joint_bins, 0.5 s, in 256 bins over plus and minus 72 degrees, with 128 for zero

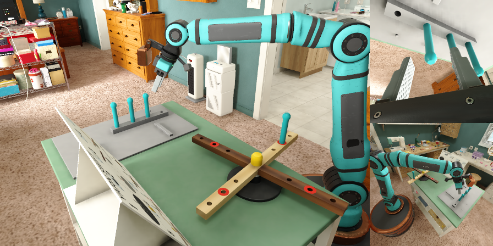R joints 60 7 86 1 62 -2, 451 -664 174, 23 -36 -91, 85 53 0, 51. Camera 1105 103 555, -63 -60 -48, -68 73 -3

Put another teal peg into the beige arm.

128 130 129 127 124 129 117
